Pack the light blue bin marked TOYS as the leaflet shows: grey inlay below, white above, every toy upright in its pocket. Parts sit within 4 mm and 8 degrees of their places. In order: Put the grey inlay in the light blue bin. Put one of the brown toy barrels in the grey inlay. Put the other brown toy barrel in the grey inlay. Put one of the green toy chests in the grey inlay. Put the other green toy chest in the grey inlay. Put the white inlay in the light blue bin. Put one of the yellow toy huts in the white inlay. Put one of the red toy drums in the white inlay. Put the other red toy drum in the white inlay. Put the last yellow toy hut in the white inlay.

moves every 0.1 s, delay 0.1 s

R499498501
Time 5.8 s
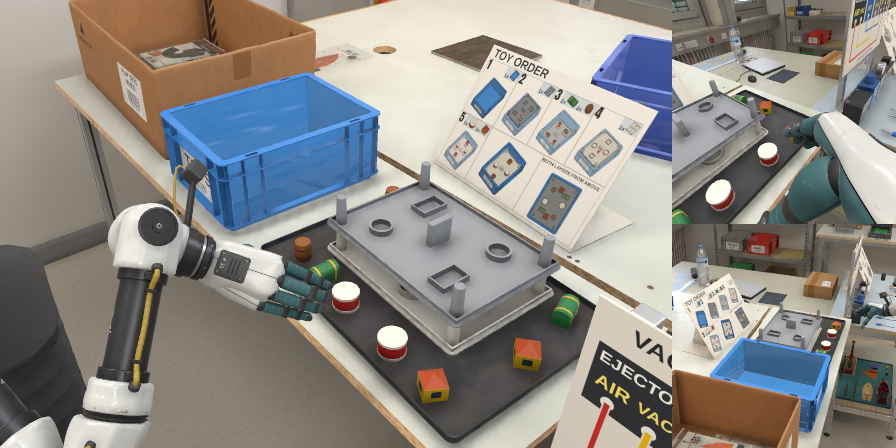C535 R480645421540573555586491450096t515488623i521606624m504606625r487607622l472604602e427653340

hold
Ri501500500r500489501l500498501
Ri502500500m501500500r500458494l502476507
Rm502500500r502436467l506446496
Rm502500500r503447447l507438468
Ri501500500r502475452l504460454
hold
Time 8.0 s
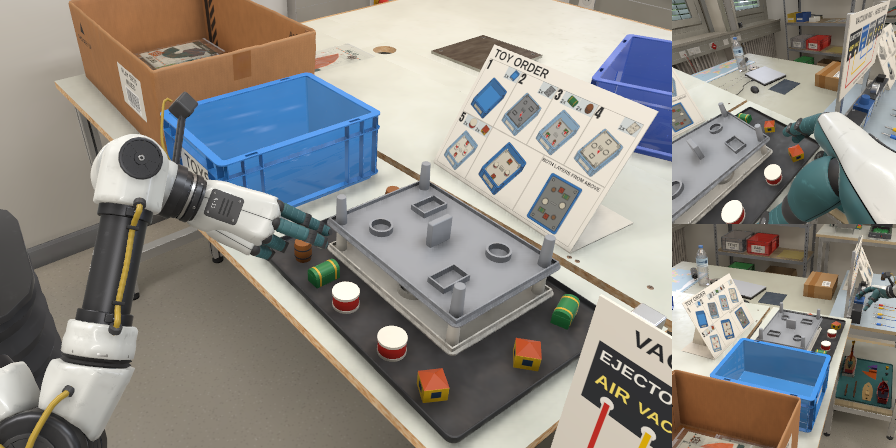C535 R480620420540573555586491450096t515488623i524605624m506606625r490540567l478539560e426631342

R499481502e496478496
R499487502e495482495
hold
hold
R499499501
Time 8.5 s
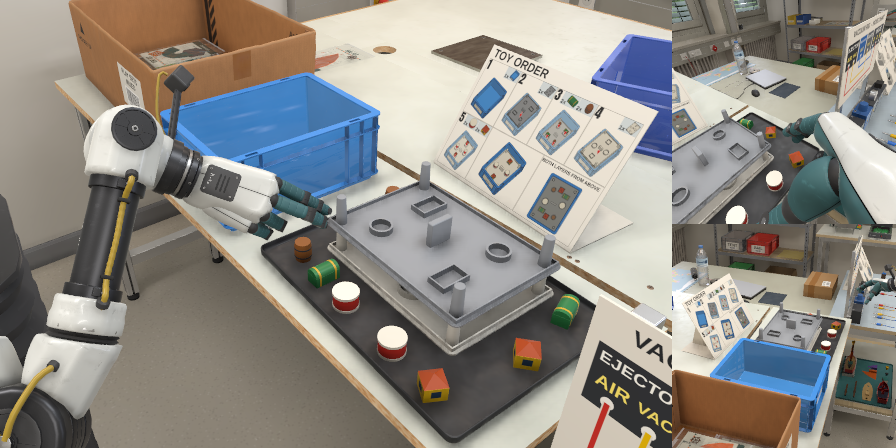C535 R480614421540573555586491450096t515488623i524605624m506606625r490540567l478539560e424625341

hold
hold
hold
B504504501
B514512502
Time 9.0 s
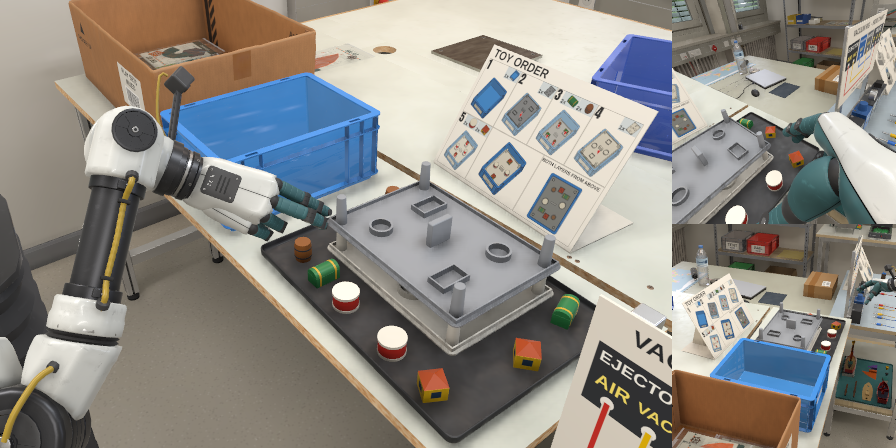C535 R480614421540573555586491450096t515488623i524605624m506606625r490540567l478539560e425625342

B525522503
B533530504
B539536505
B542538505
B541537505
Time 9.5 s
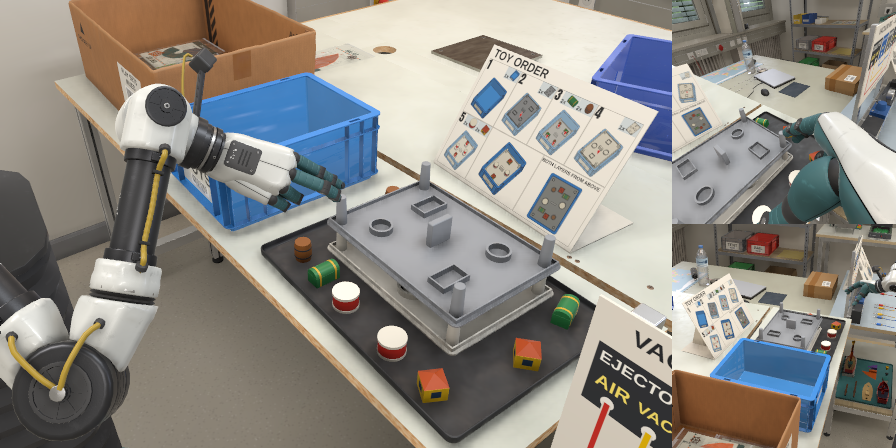C535 R486614444539573556587491451096t515488623i524605624m506606625r490540567l478539560e433626368

B536533504
B528526503
B518516502
hold
hold
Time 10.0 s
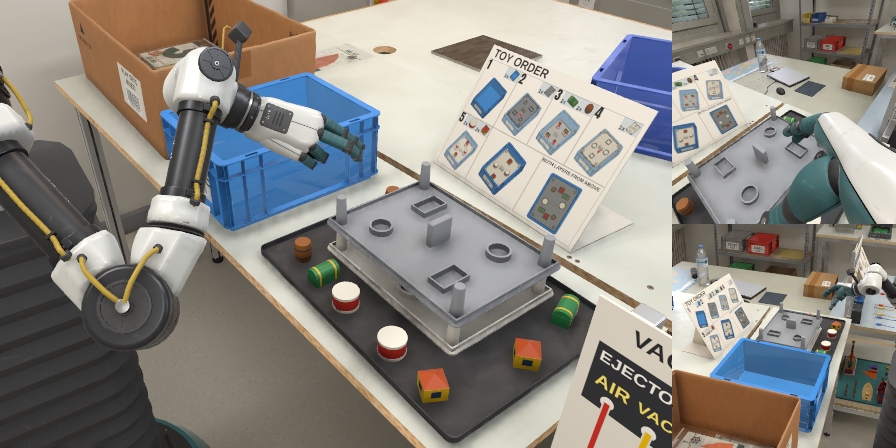C535 R492614466539573556587490452096t515488623i524605624m506606625r490540567l478539560e438623382

hold
hold
hold
hold
hold
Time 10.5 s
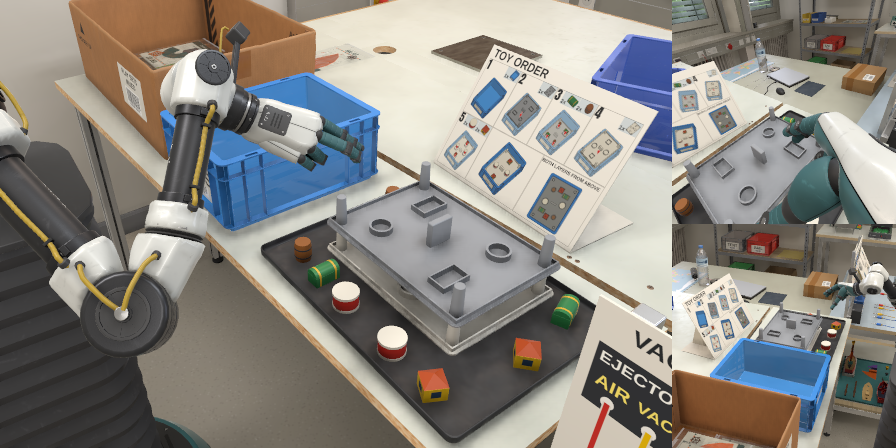C535 R492614463539573556587491452096t515488623i524605624m506606625r490540567l478539560e438625384

hold
hold
hold
hold
R502499502503501502500t500506501i500491501m500493500
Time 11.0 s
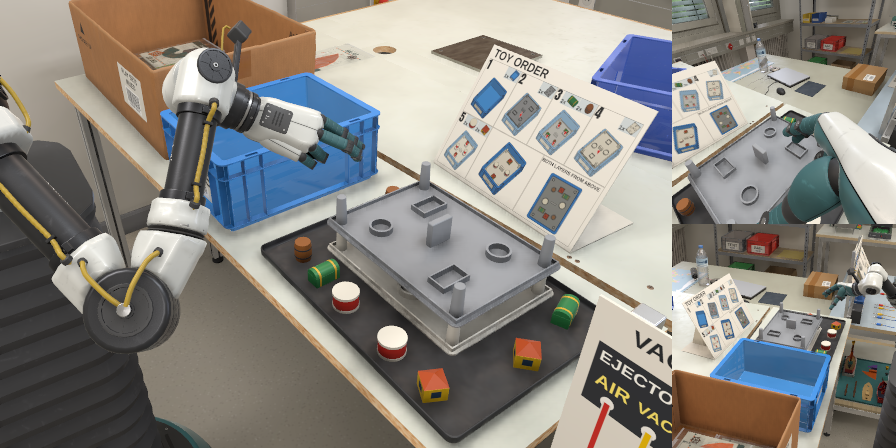C535 R492614464539573556587491452096t515488623i524605624m506606625r490540567l478539560e438625383

R506499503508502505500t500512501i500485501m500488500
R512500504514504510500t500512501i500486501m500488500
R516501503519505514500t500513500i500489500m500488500
R522502503526507518500t500512500i500489500m500488500
R525502503531508521500t500513500i500489500m500488500
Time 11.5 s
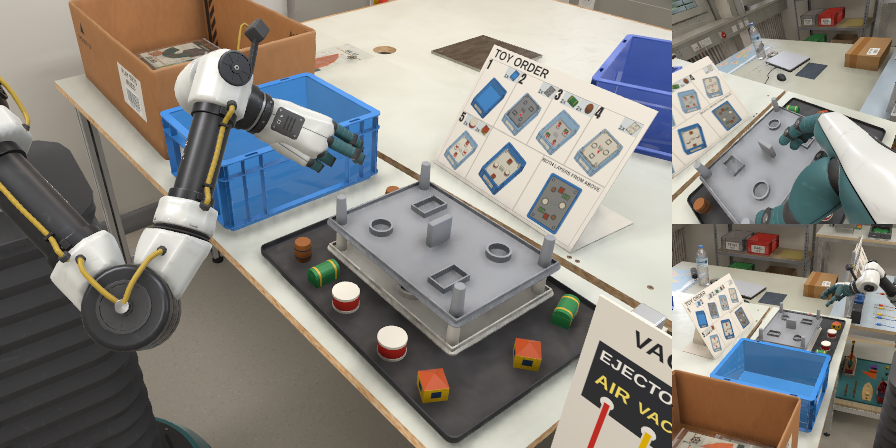C535 R497614465533565569584513448071t515503624i524588626m506591625r490540567l478539560e439620380

R526502502534509523500t500513500i500489500m500488500
R524502501534509523500t500511500i500488500m500488500
R523502500535509524500t500510500i500489500m500488500
R522502500535509523500t500509500i500494500m500493500
R521502499534509523500t500502500i500496500m500495500
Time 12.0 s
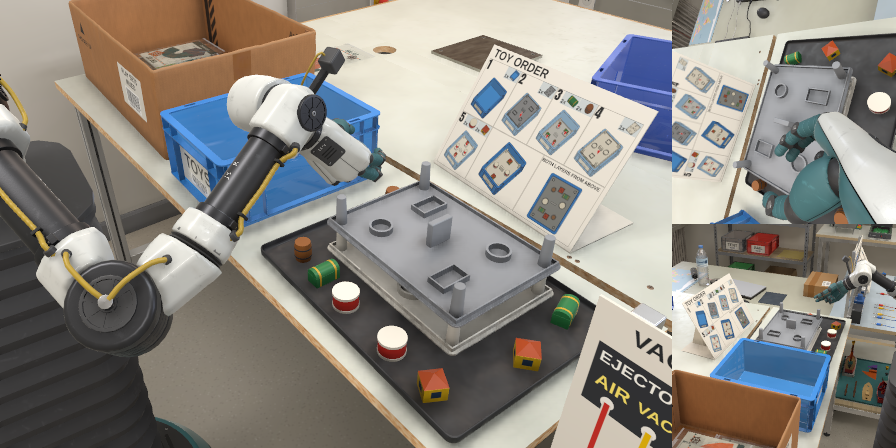C535 R509615466527528592561569461036t515520624i524570626m506572625r490540567l478539560e438616374

R520502499534510522500t500503500m500497500
R519503498535510522500t500501500i500498500m500499500
R517503498535510522500t501509498i500495498m500496498r500501498l501500499
R516503497535510522500t500503499i500499499m500498499r500500499l501500500
R515503497535511521500t500501500i500501500m500499500
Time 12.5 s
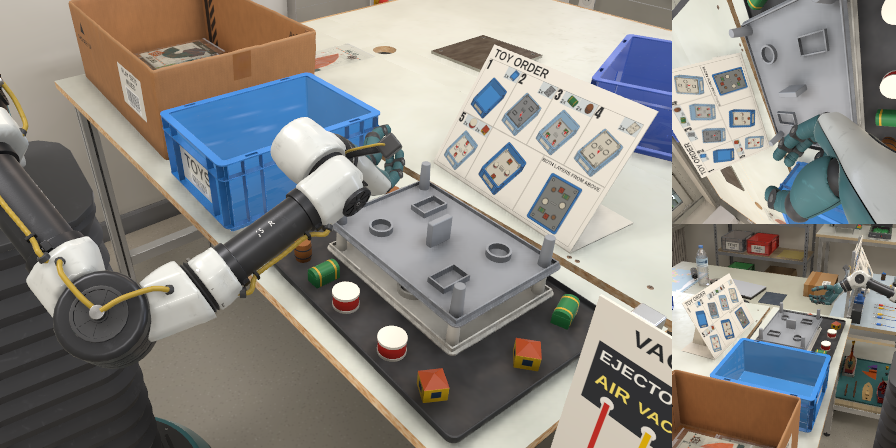C535 R519615465540484590526596505024t516527624i524565625m506567624r490540566l479539559e434621375

R514502496535511521500r500500501
R513502496535511521500
R513501497536511520500
R512501497535512520500
R511501498535512520500
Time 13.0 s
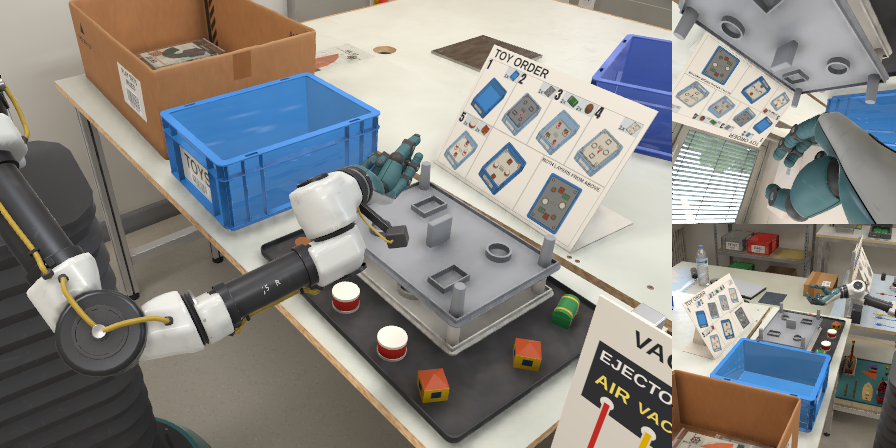C535 R528615461565455561501581558026t515526624i524567625m506568625r490540566l479539560e428633382

R511500498535512520500
R511500499535513520500
R511498500535514520500
R510497501535514520500
R510496502534514520500
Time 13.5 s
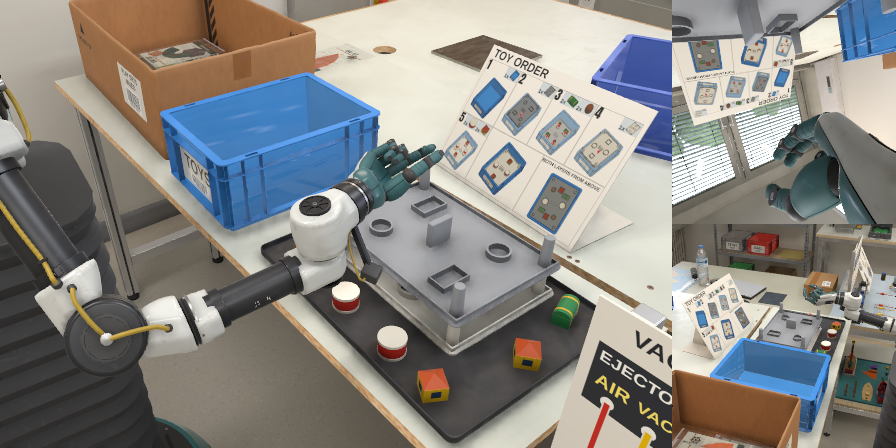C535 R534616458587456521497539592026t515526624i524567625m506568625r490540566l479539560e424642392

R510495503534515520500
R509495504533515520500
R507496505528513517500e500506533
R505495505523511514500
R504495503520511511500
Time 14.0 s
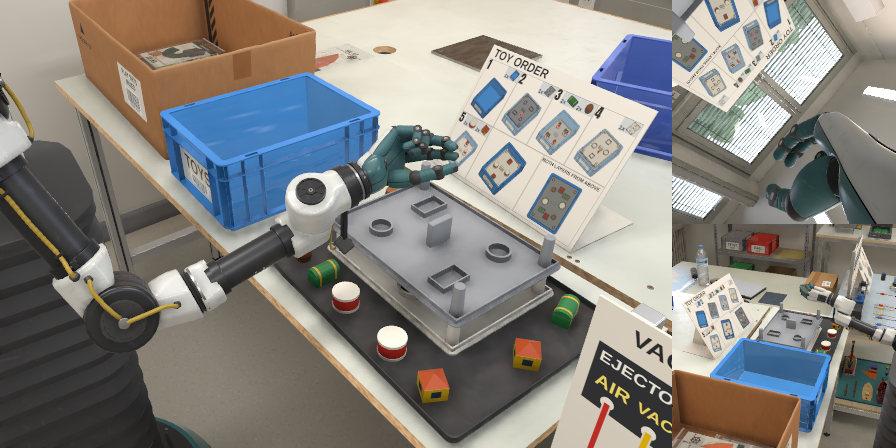C535 R540617457597488480518482597026t515526624i524567625m506568625r490540566l479539560e422649412

R504495503523512512500
R506497504528514514500
R507499506532516516500
R507501507534518517500
R506503507534519516500
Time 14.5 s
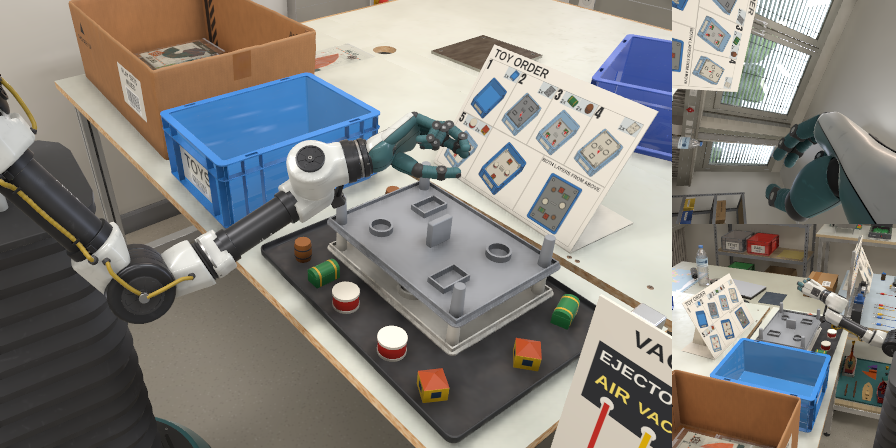C535 R544618458589524461546450573026t515526624i524567625m506568625r490540566l479539560e425647429

R505504508534520515500
R504506508534521514500
R502507509534521513500
R501509510535522512500
R499510512534522512500
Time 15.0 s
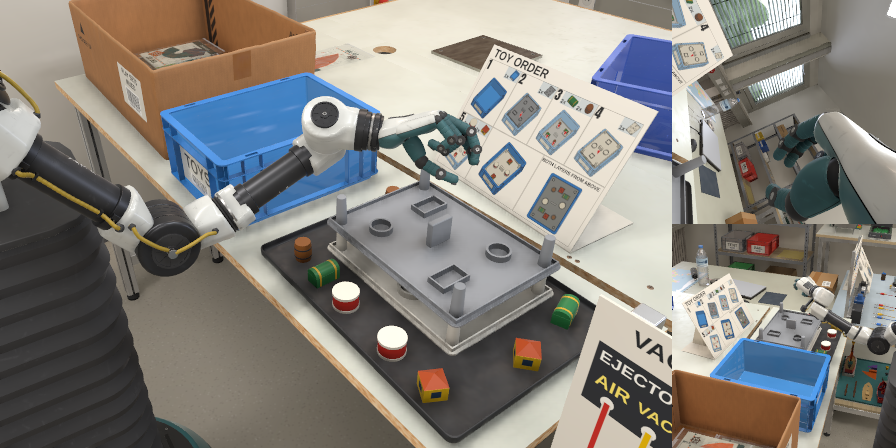C535 R546623461567562460573436523026t515526624i524567625m506568625r490540566l479539560e430641443

R497511512534523512500
R496513513534523511500
R495515513533523511500
R495517513532524511500
R494518513532524511500
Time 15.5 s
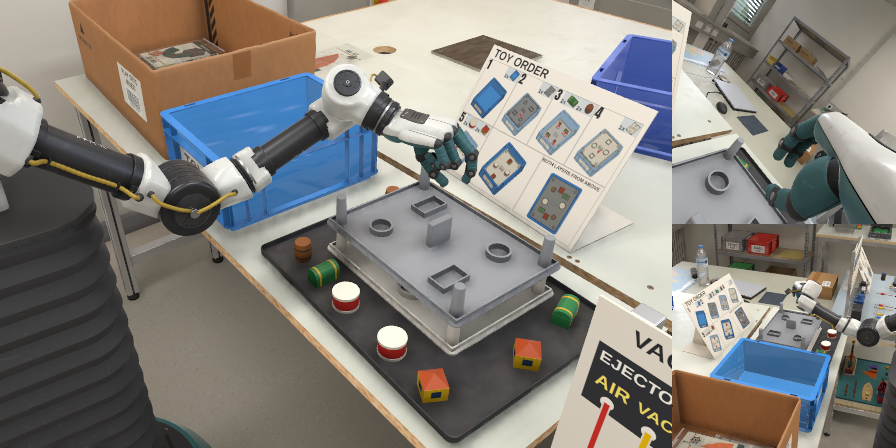C535 R544632469540591488579459454026t515526624i524567625m506568625r490540566l479539560e438628456

R494520512530523510500
R494521511526520509500
R495522508520516507500
R497521505513510505500
R498518502
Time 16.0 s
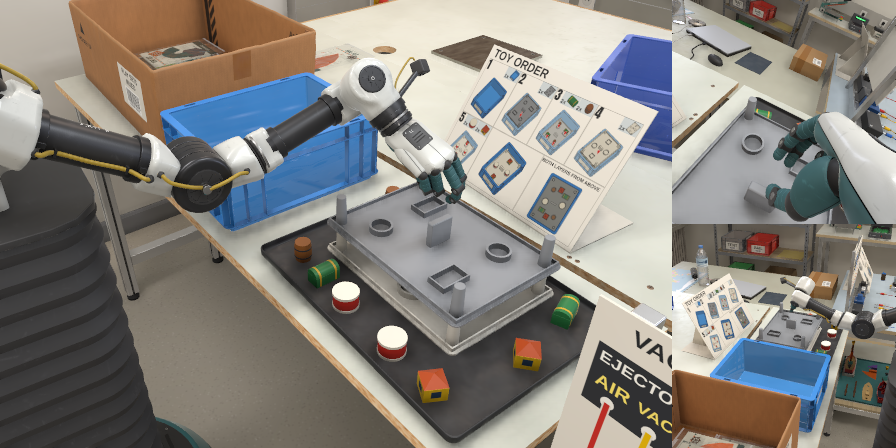C535 R542643475528594518560497420026t515526624i524567625m506568625r490540566l479539560e441623458

R498511501
R498505500500500500500
hold
hold
hold
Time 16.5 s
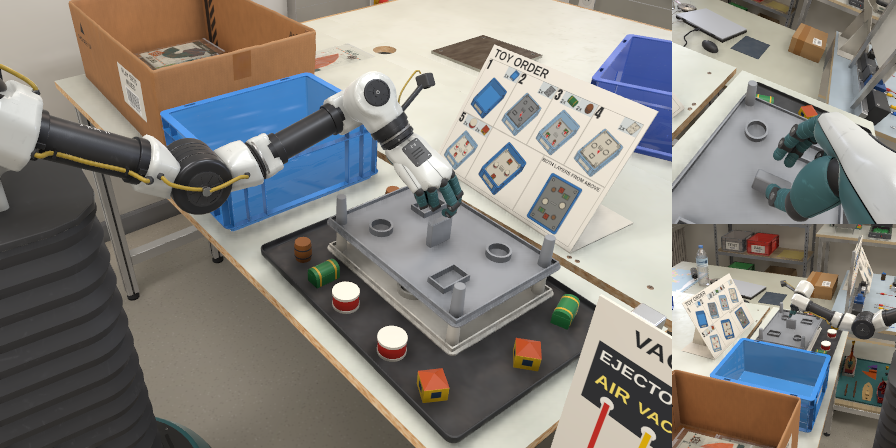C535 R542648475527594520559500419026t515526624i524567625m506568625r490540566l479539560e441623457

hold
R498497500
R498496501
R497496501
hold
R498497500
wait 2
R499510499
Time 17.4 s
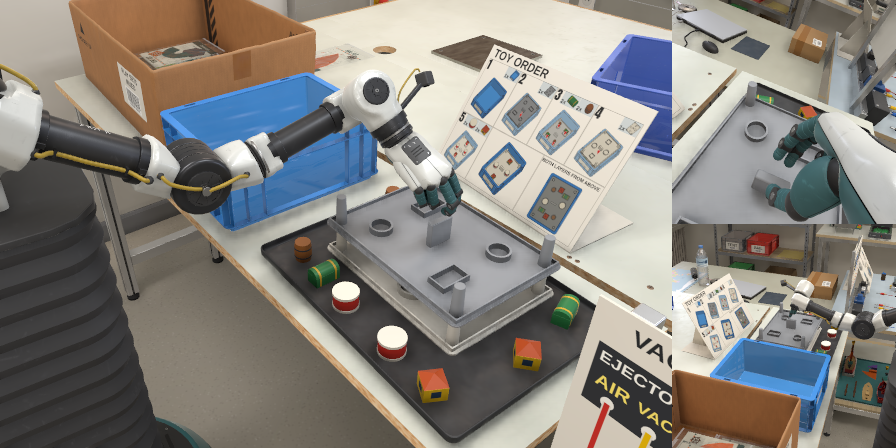C535 R542647476527594520559500419026t515526624i524567625m506568625r490540566l479539560e441623457

R500520498
R500526498
R500522500
R498518500
R498513501
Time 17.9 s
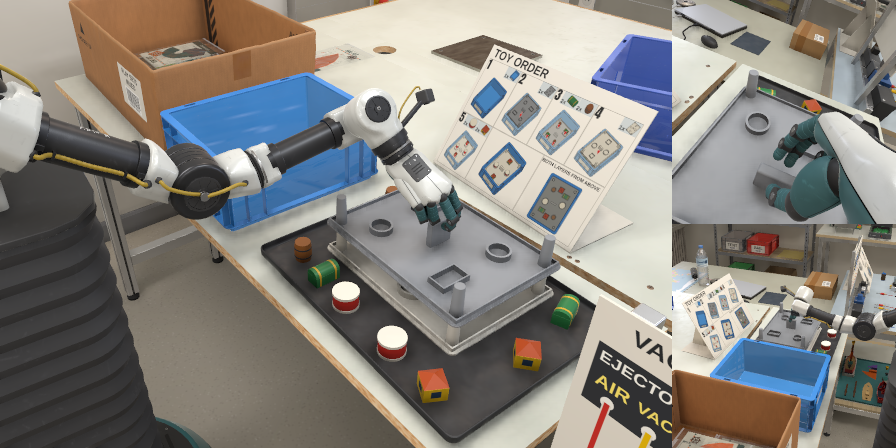C535 R542656475527594520559500419026t515526624i524567625m506568625r490540566l479539560e440625456

R498507500
hold
hold
Rt500505500i500495500m500496500
hold
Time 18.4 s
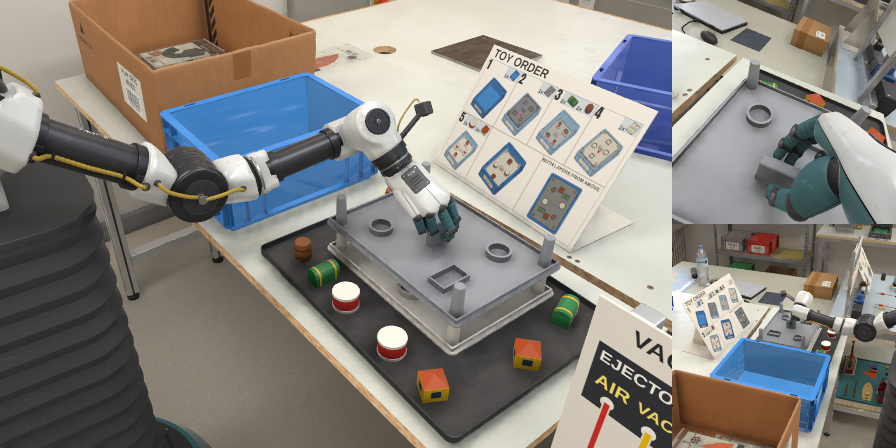C535 R542660475527594520559500419026t515526624i524567625m506568625r490540566l479539560e439626456

Ri500495500m500496500
Rt500504500i500495500m500495500
Ri500495500
Rt500503500i500495500m500495500
Rt500504500i500499500m500495500
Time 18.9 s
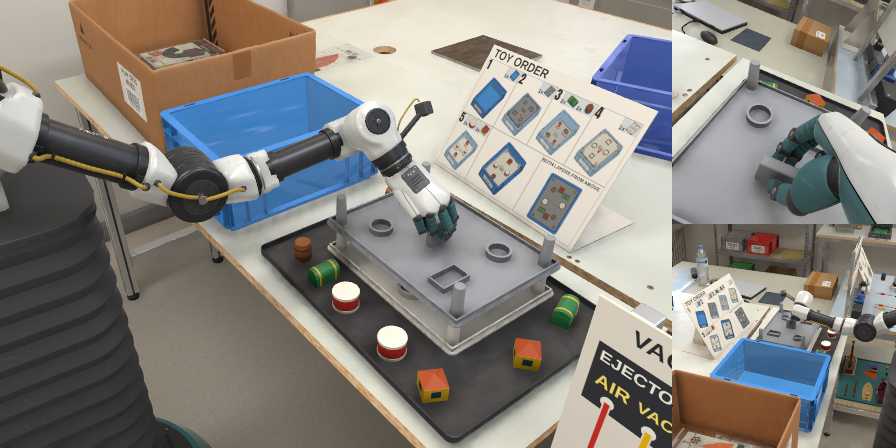C535 R542660475527594520559500419013t515532624i524560626m506561625r490540566l479539560e439626456

Rt500499500m500495500
R498498501t500504499i499496499m500499499r500500499
Rt501511496i499492497m500496497r500500497l500500498
Rt502519494i498490497m500493496l500500497
Rt502518494m500492496r500500497l501500497
R498496501i498490497r500500497l501501497
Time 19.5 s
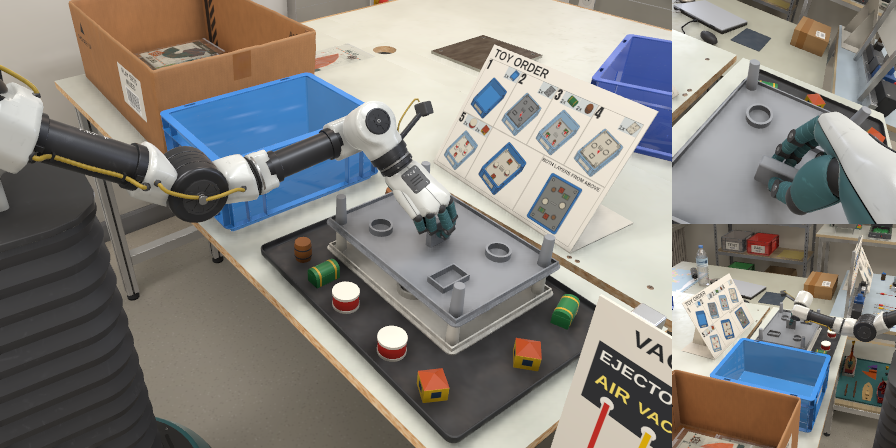C535 R542660475527594520559500419009t515534624i523558626m506558625r490540563l479539557e439626456

R499492500r500500497
R499485500r500500497l500500498
R499473500r500500497l500500498
R499463502500499499500
R501454505500493499500r500501497l500501498
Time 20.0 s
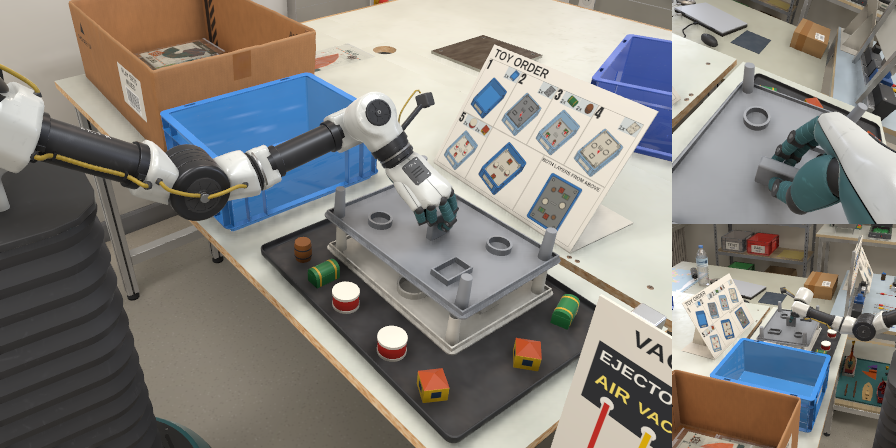C535 R542655475527594520559500419009t515534624i524558626m507558625r490540560l479540554e440626456

R503451508500487500500
R504455508500482500500
R502463507500480500500t502518494r500501499l500501499
R501471504500479500500
R500474501500478500500
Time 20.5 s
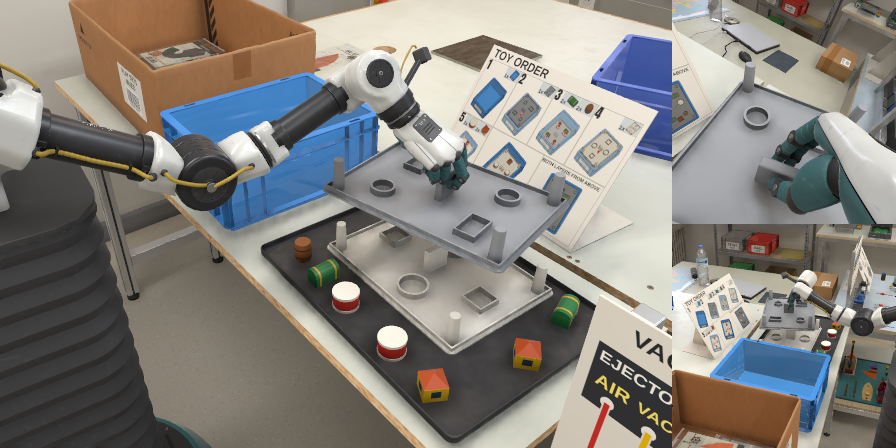C535 R544635479521594527579500439009t515534624i524558626m507558625r490541557l478541552e444621456

R499478498500479499500r499501499l500501499
R497480498500481499500
R497484497500484500500
R497486498500486500500
R497488498500489500500
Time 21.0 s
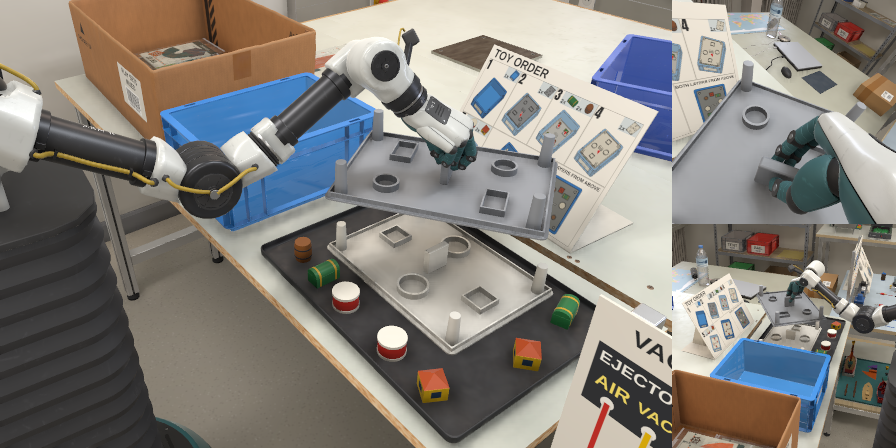C535 R544627478512594532594500466009t515534624i524558626m507559625r490542556l478542551e447621450

R497491498500492500500
R498493499
hold
hold
hold
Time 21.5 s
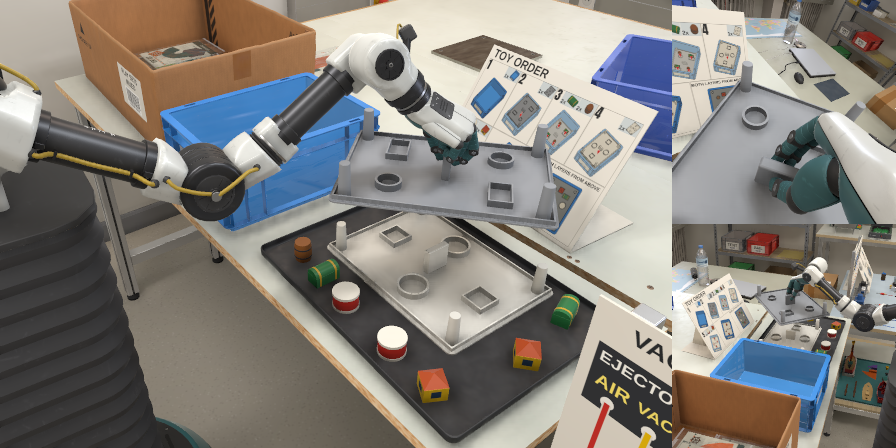C535 R543626478509594532596500473009t515534624i524558626m507559625r490542556l478542551e448620448

Rt504518493r500501500
hold
B499502501
B496508505
B492517511
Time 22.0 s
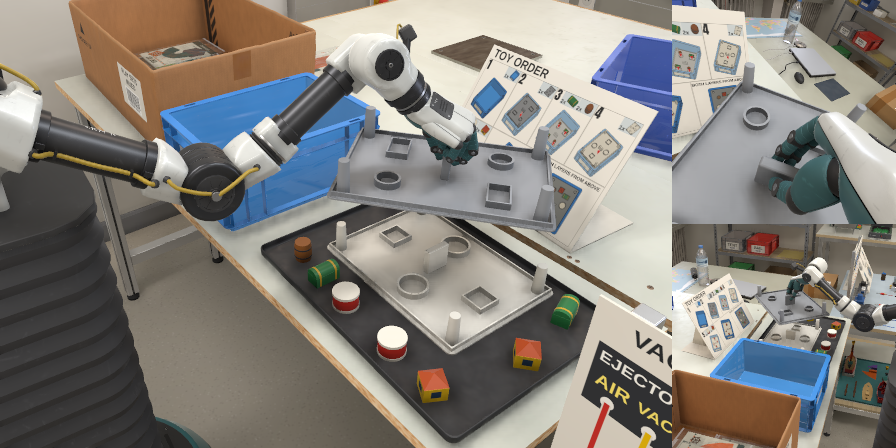C535 R543626479509594533596500473009t515534624i524558626m507559625r490543556l478542551e446620450

B488526516
R493494503500500499500 B484533521
B480539526
B477544529
B475549531
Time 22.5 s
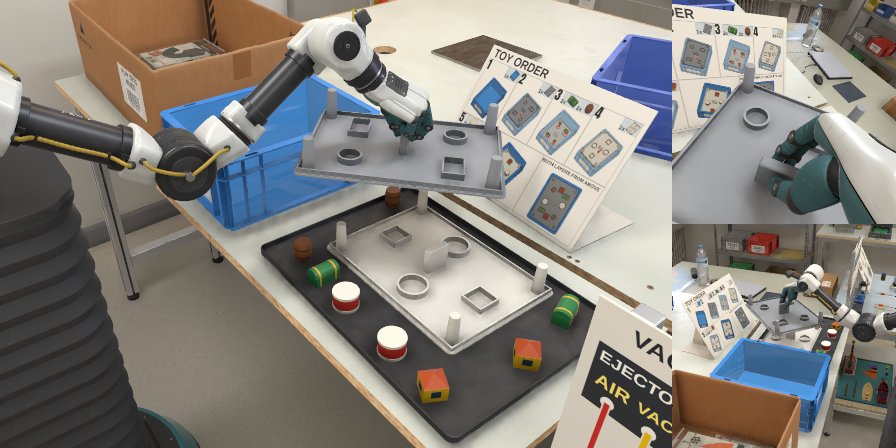C535 R522626505507594533598500481009t515534624i524558626m507559625r490543556l478542551e429621468

B474550532
B474551533
B475549533
B476547531
B479542527
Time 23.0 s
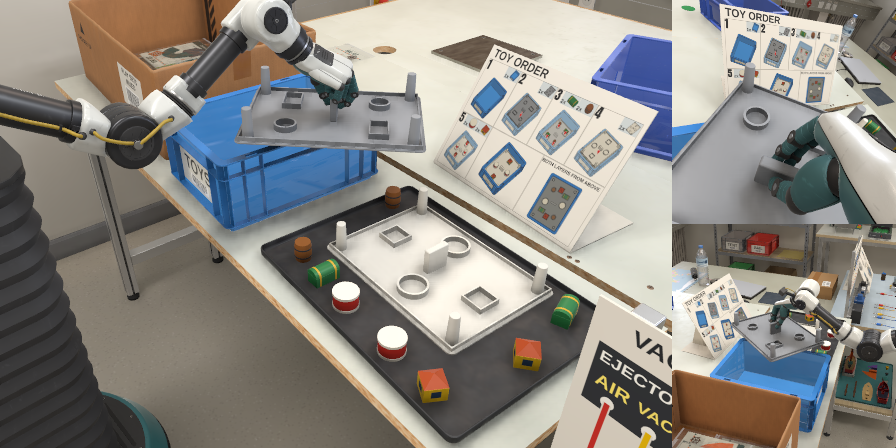C535 R489626539503594534600500493009t515534624i524558626m507559625r490543556l478542551e402621490

B481537524
B485529519
B489522514
B494513508
hold
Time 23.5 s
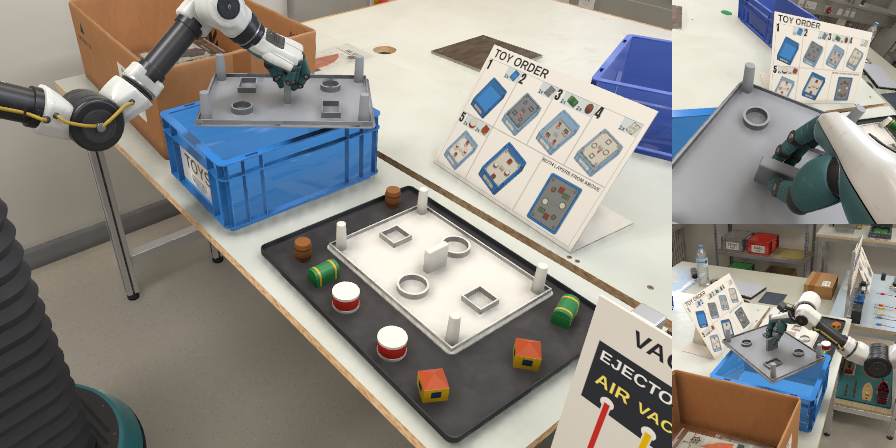C535 R469625555501594534600499499009t515534624i524558626m507559625r490543556l478542551e386620501

hold
hold
hold
hold
Rt504517494m499492496
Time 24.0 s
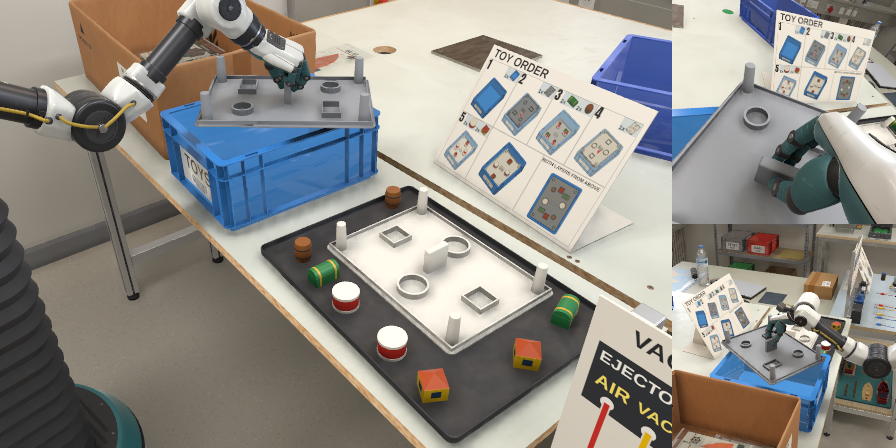C535 R471626555500594534600500499009t515534624i524558626m507559625r490543556l478542551e386621501

hold
hold
hold
hold
hold
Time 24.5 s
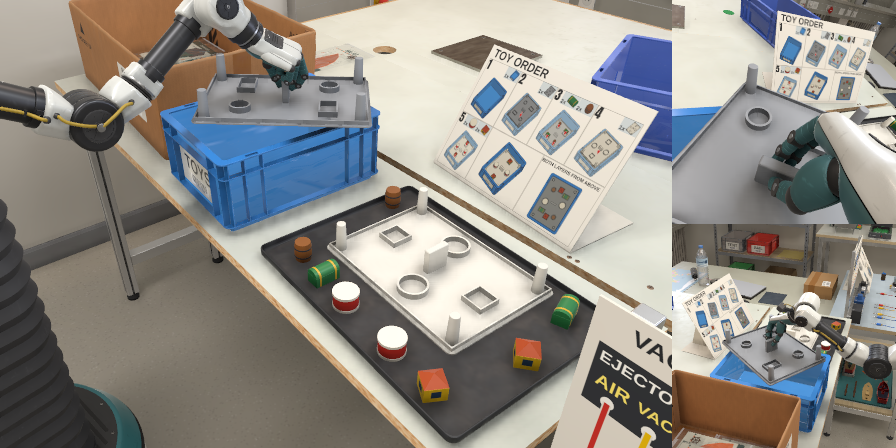C535 R470626555500594534600500499009t516534624i524558626m506558625r490543556l478542551e385621501

R496495501500498500500
R495493502500495500500
R494490503501492500500
R494488503501489500500
R491485505501486500500
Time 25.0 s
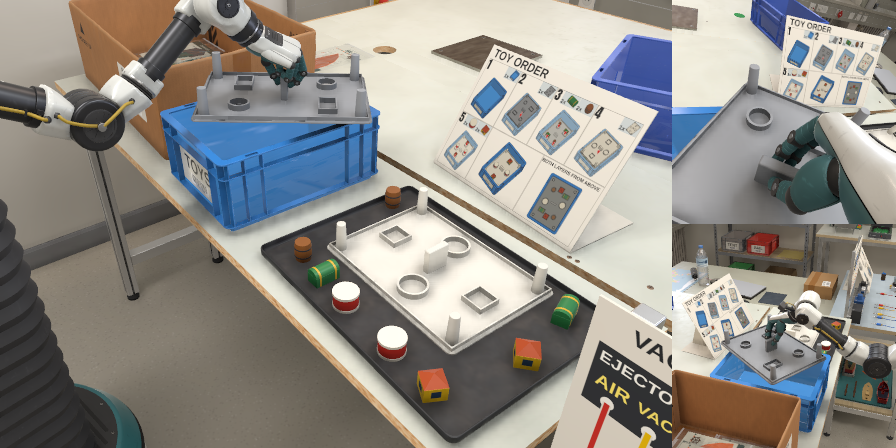C535 R468624556497594535600500509009t516534624i524558626m506558625r490543556l478542551e386620500

R490483506501483500500
R489482507502482500500
R489482507504482500500
R489483507506483500500
R490485506508483500500t502517494i498490496m499493497
